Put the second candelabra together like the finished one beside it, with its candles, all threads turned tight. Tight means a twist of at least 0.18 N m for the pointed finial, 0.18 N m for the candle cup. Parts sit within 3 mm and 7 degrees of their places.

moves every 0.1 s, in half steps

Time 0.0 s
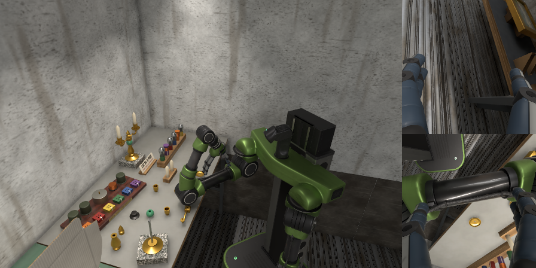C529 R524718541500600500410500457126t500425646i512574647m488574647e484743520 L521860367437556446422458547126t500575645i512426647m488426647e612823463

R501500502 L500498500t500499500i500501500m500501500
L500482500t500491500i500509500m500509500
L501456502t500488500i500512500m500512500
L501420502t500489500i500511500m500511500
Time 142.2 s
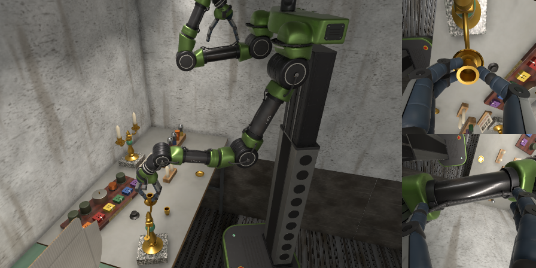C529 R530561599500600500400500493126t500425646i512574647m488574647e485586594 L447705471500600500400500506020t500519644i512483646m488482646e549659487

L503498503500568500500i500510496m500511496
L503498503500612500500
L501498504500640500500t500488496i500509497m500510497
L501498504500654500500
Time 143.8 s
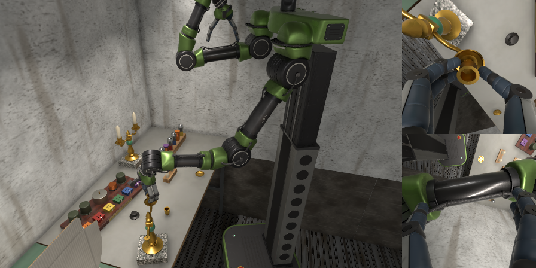C529 R531561599500600500400500493126t500425646i512574647m488574647e485586594 L447705471501600499431501572027t500523644i512479646m488479646e540654482

L503498500501342504500t500501501i500498501
L501496502501364504500t500498501i500503500m500503500
L500496503501404504500t500501501i500501500m500501500
L500496503501470504500t500494498i500506498m500506498
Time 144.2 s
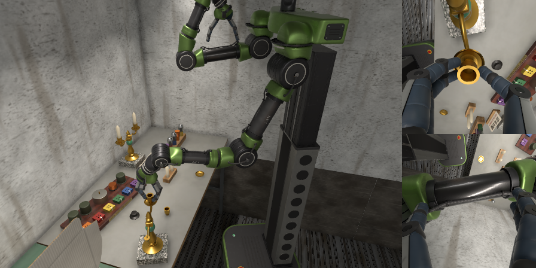C529 R530561599500600500400500493126t500425646i512574647m488574647e485586594 L447705471500600500401500513026t500523645i512480646m488479646e548658487

L500498503500544503500t500483494i500513496m500514496
L501498502498602501500t500476489i500519493m500519493
L501498502500638500500t500484494i500514496m500512496
L501496502500652500500t500483493i500514495m500513496
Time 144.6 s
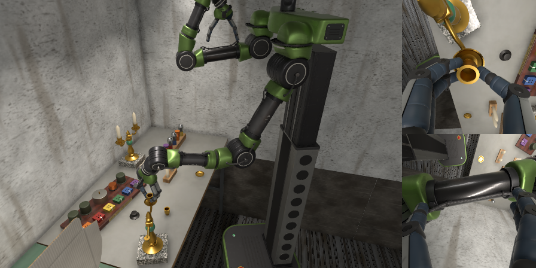C529 R530561599500600500400500493126t500425646i512574647m488574647e485586594 L447705471501600499418501557020t500519644i512482646m488483645e546657485

L501496502501658502500
L501496502501660502500t500484494m500512496
L501496502503662500500t500485495i500513496
L501496502504638499500t500492497i500507498m500506498
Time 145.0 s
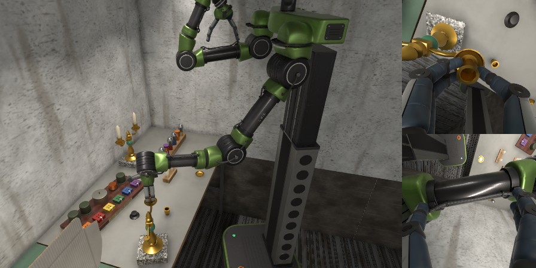C529 R531561599500600500400500493126t500425646i512574647m488574647e485586594 L447705471500600498486502599020t500519644i512482646m488483646e535650480

L500496503504598499500t500499500i500500501m500501500
L500496503504532499500t500501500i500498500m500499500
L500496503503458500500t500502500i500497500m500497500
L501498502501400502500
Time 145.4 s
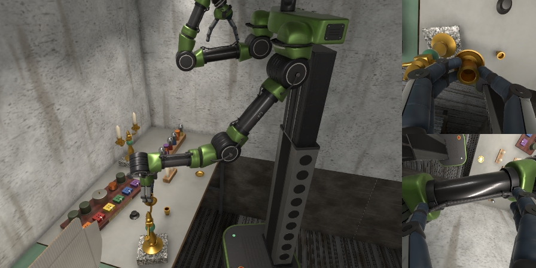C529 R530561599500600500400500493126t500425646i512574647m488574647e485586594 L447705471500600499501501600025t500522644i512480646m488480646e529646478

L503498500501364502500
L504496502501366502500
L503496503503390503500
L503496503501418502500
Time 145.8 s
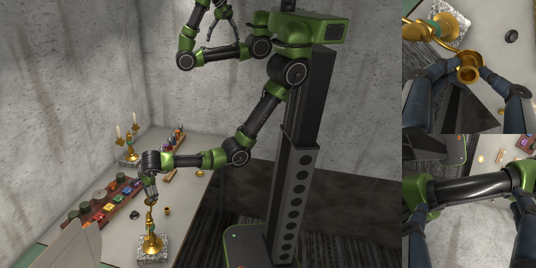C529 R531561599500600500400500493126t500425646i512574647m488574647e485586594 L447705471500600499440500580026t500522644i512479646m488479646e540654481

L501498502501436502500
L501498502501444502500t500499500
L500498500501446502500
L503498500500432500500
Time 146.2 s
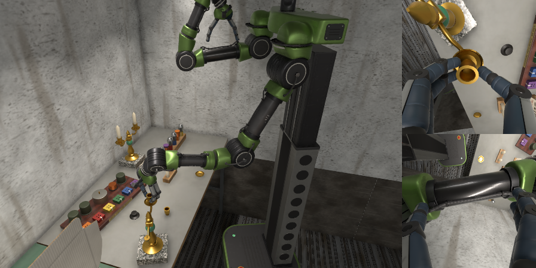C529 R530561599500600500400500493126t500425646i512574647m488574647e485586594 L447705471500600500418500557026t500521644i512479646m488479646e545656484

L503498500500402500500m500501500
L503498500500396500500t500502501m500499500
L501498502500416503500t500491498i500508498m500508498
L501498502500450503500t500480492i500517494m500516495
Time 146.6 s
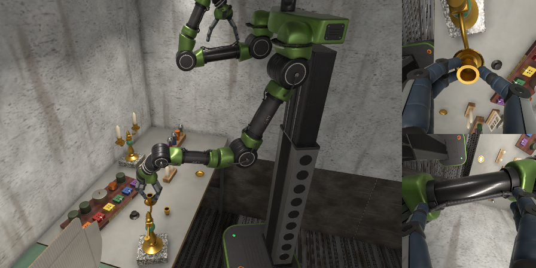C529 R531561599500600500400500493126t500425646i512574647m488574647e485586594 L447705471500600500401500513022t500520644i512481646m488481645e548658487

L501498502t500473487i500522492m500521492
Lt500477489i500518493m500517493
Lt500479491m500517494
Lt500481492i500516494m500515494
Lt500483493i500515495m500514495
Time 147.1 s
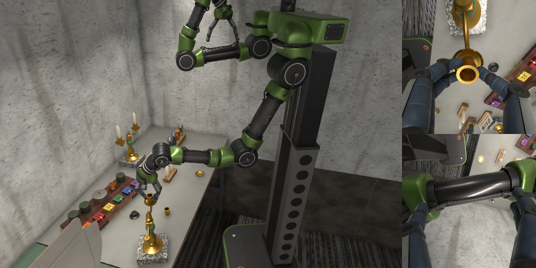C529 R530561599500600500400500493126t500425646i512574647m488574647e485586594 L447705471500600500400500506020t500519644i512482646m488482646e549659487

hold
Lt500484494i500514496m500513496
hold
L503496503t500485494i500513495
Li500513495m500512496
Lt500486495i500512496m500511496
Lt500487495
Li500511496
Lm500510497
Lt500487496
L503496503500506500500
L503496503500546500500
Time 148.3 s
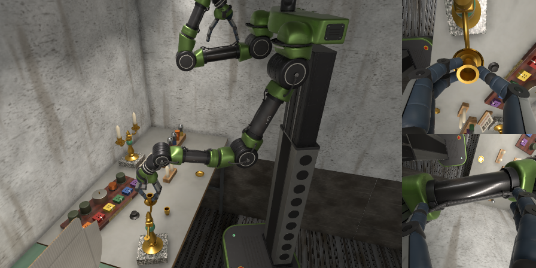C529 R530561599500600500400500493126t500425646i512574647m488574647e485586594 L447705471500600500400500508020t500519644i512482646m488482646e549659487

L503498503500590500500
L503498503500628500500t500489496i500510497m500508497
L503498503500648500500i500509497
L501496504501656502500t500490497m500507498
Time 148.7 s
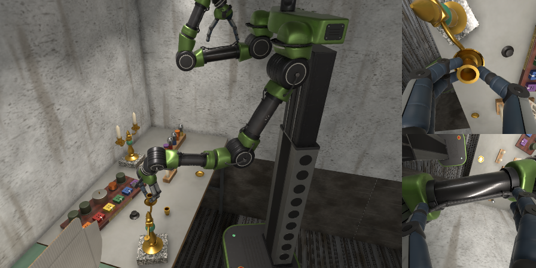C529 R530561599500600500400500493126t500425646i512574647m488574647e485586594 L447705471501600499424502565020t500519644i512482646m488482646e545656484

L501496504501658502500i500508497
L503496503504658502500
L503496503503652500500t500493498i500506498m500505498
L503496503503618500500t500498499i500502499m500502499
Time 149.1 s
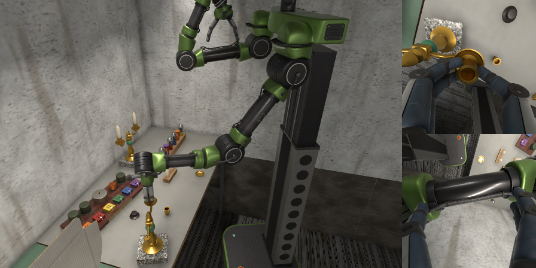C529 R531561599500600500400500493126t500425646i512574647m488574647e485586594 L447705471500600499496501600021t500519645i512481646m488482646e533649479

L501496504503568500500t500501500i500499500m500499500
L500496503503492500500t500502500i500498500m500498500
L501498502500424500500t500503500i500498500m500498500
L500498500500376500500
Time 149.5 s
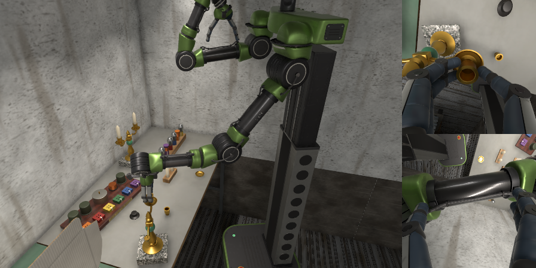C529 R530561599500600500400500493126t500425646i512574647m488574647e485586594 L447705471500600500494500600026t500522645i512479646m488479646e530647479

L503498500500354500500
L501496502501346502500
L501496502500344503500i500499500m500499500
L501496502500342503500t500501500i500498500m500498500
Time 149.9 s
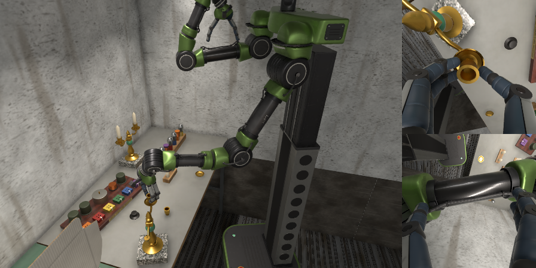C529 R531561599500600500400500493126t500425646i512574647m488574647e485586594 L447705471501600499424502565028t500523645i512478646m488478646e542655483

L501496502501348504500t500498501i500503500m500503500
L500496503501384504500t500497501
L500496503501434504500
L501498502500510503500t500495498i500503499m500502499
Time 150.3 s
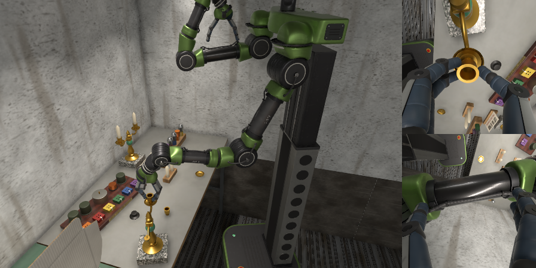C529 R530561599500600500400500493126t500425646i512574647m488574647e485586594 L447704471500600500401500512024t500521646i512480646m488481646e549658487

L503498503500574500500t500490496i500507498m500507498
L501498502500622500500t500492497m500506498
L501498502501646502500t500492497i500507498
L503498503501656502500t500491496i500507497m500505498
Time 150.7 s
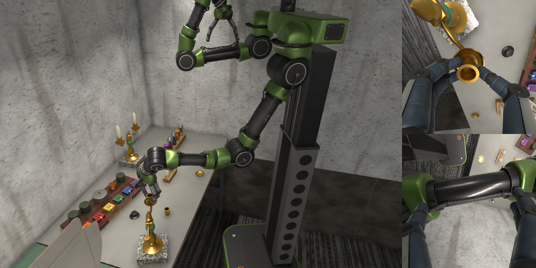C529 R530561599500600500400500493126t500425646i512574647m488574647e485586594 L447705471501600499424502565021t500520644i512481646m488482645e545656484

L503496503503658503500t500493497i500506498m500504499
L503496503503660500500t500491496i500507497m500506498
L503496503503652500500t500492497i500507498m500505498
L501494504504618499500t500497499i500502499m500502499
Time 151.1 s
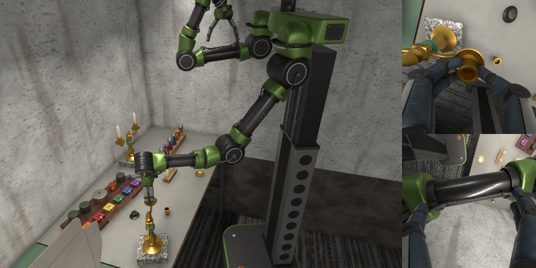C529 R531561599500600500400500493126t500425646i512574647m488574647e485586594 L447705471499600498495502600021t500519644i512481646m488482645e533649479

L501494504504568499500t500501500i500499500m500499500
L500496503503492500500t500502500i500498500m500498500
L498496501500426500500t500502500
L501498502500378500500i500499500
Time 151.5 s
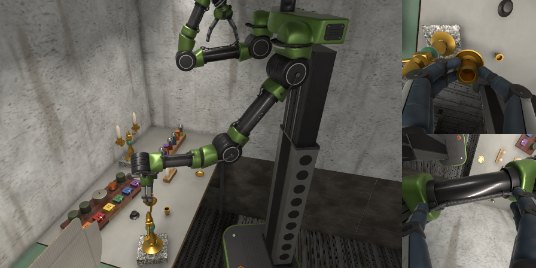C529 R530561599500600500400500493126t500425646i512574647m488574647e485586594 L447705471500600499493501600026t500522644i512479646m488479646e531647479

L503496500500354500500
L504498502501346502500
L501496502503344503500
L501498502503342503500i500499500m500499500
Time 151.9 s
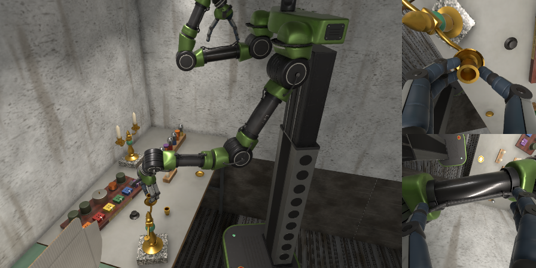C529 R531561599500600500400500493126t500425646i512574647m488574647e485586594 L447705471501600499424502565026t500522644i512479646m488479645e542655483

L501496502501348504500t500503502i500502501m500502501
L500496503501384504500t500497500i500503500m500502500
L500496503501426504500t500485495i500512497m500511497
Lt500473488i500520492m500520493
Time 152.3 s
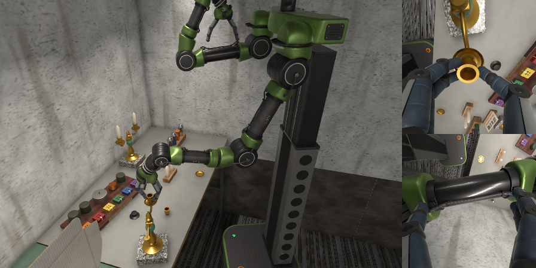C529 R530561599500600500400500493126t500425646i512574647m488574647e485586594 L447705471500600500401500510021t500519644i512481646m488482645e549659487

L501498502500484503500t500475488i500520491m500519492
Lt500478491i500519493m500517494
Lt500480492i500517494m500516494
Lt500482493m500515495
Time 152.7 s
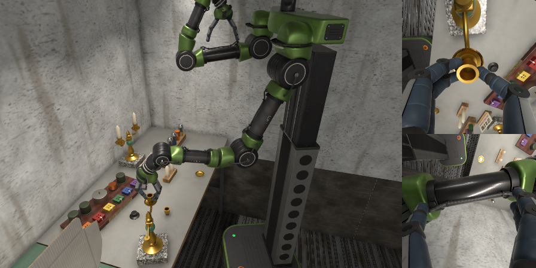C529 R530561599500600500400500493126t500425646i512574647m488574647e485586594 L447705471499600500400499506019t500518644i512482646m488483645e549659487

L503496500500500500500t500483493i500515494m500514495
Lt500484494i500514495m500513496
Lt500485494m500512496
L501496502500508500500t500486495i500513496
L503498503500546500500m500511496
L503498503500590500500t500487495i500512496
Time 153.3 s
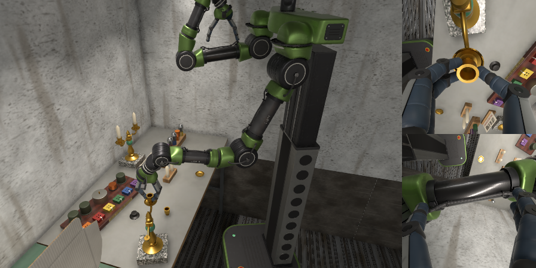C529 R530561599500600500400500493126t500425646i512574647m488574647e485586594 L447705471500600500401500517020t500519644i512482646m488483645e549659487

L503498503500628500500
L503498503500648500500m500510497
L503498503501656502500t500487496
L503498503501658502500
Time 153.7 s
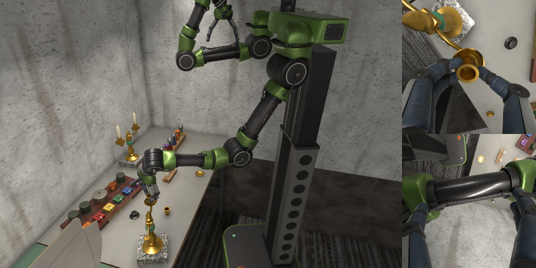C529 R530561599500600500400500493126t500425646i512574647m488574647e485586594 L447705471501600499439502579020t500519644i512482646m488483646e542655483

L503496503503658500500t500488496
L503496503503652500500t500491497i500509497m500507498
L501496504503618500500t500497499i500503499m500503499
L501496504503568500500t500501500i500499500m500499500
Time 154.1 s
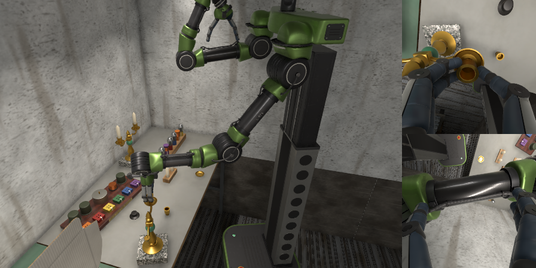C529 R530561599500600500400500493126t500425646i512574647m488574647e485586594 L448705471500600499509501600021t500519644i512481646m488482646e530647479

L500498503503492500500t500502500i500498500m500498500
L498498501500424500500t500503500i500498500m500498500
L500498500500376500500
L501498502500354500500t500501500
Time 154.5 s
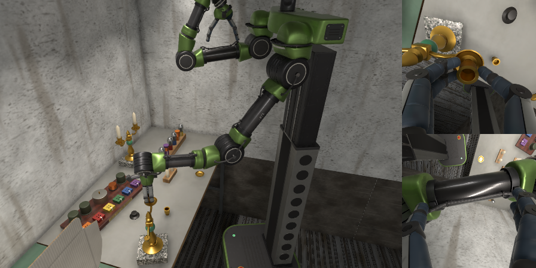C529 R530561599500600500400500493126t500425646i512574647m488574647e485586594 L447705471501600499475501597027t500522644i512478646m488479646e533649479

L504496502501346502500
L501496502501344504500i500499500m500500499
L501496502501342504500t500501501m500498500
L500496500501348504500t500499501i500503500m500502501
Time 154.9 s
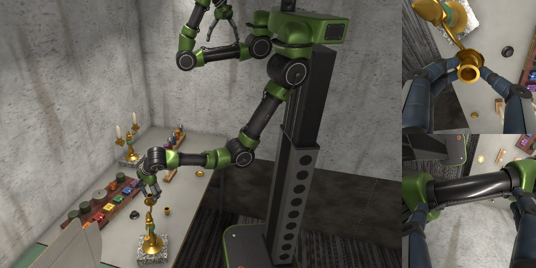C529 R531561599500600500400500493126t500425646i512574647m488574647e485586594 L447705471501600499412502547028t500523645i512478646m488478646e545656484

L500496503501384504500t500497501
L500496503501434504500t500501500i500499500m500499500
L501498504500510503500t500495498i500503499m500503499
L501498502500576500500t500490496i500507497m500506497
